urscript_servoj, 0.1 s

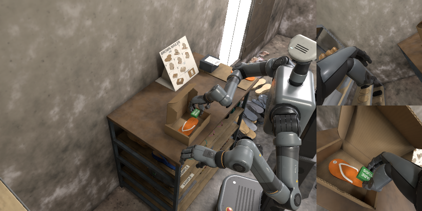R joints 46 37 -67 122 19 -104 97, 494 -29 112, 0 -1 -100, 96 -29 0, 36, tips 17 19 124, 26 70 124, 6 71 124, -15 70 121. L joints -18 42 58 138 76 -80 -2, 397 482 334, 42 -4 -91, -90 8 -42, 46, tips 17 -16 124, 26 -78 125, 6 -78 125, -15 -78 121. Torso joints 716. Base. Camera 296 1144 1249, 26 -69 -68, -94 -35 0
servoj([0.8013, 0.6423, -1.1706, 2.1297, 0.3393, -1.8120, 1.6860]) # right
rq_move(161) # right
set_thumb([0.017, 0.019, 0.124]) # right
set_index([0.026, 0.070, 0.124]) # right
set_middle([0.006, 0.071, 0.124]) # right
set_ring([-0.015, 0.070, 0.121]) # right
servoj([-0.3224, 0.7265, 1.0153, 2.4059, 1.3265, -1.3889, -0.0313]) # left
rq_move(133) # left
set_thumb([0.017, -0.016, 0.124]) # left
set_index([0.026, -0.078, 0.125]) # left
set_middle([0.006, -0.078, 0.125]) # left
set_ring([-0.015, -0.078, 0.121]) # left
set_torso([0.716])
set_base([0.000, 0.000, 0.0000])

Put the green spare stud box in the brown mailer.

servoj([0.8014, 0.6446, -1.1617, 2.1026, 0.3412, -1.7786, 1.6728]) # right
rq_move(200) # right
set_thumb([0.017, 0.029, 0.122]) # right
set_index([0.026, 0.065, 0.123]) # right
set_middle([0.006, 0.069, 0.124]) # right
set_ring([-0.015, 0.068, 0.121]) # right
servoj([-0.3227, 0.7250, 1.0177, 2.4065, 1.3288, -1.3898, -0.0323]) # left
rq_move(132) # left
set_index([0.026, -0.079, 0.125]) # left
set_ring([-0.016, -0.078, 0.121]) # left
set_base([0.000, 0.000, 0.0001])
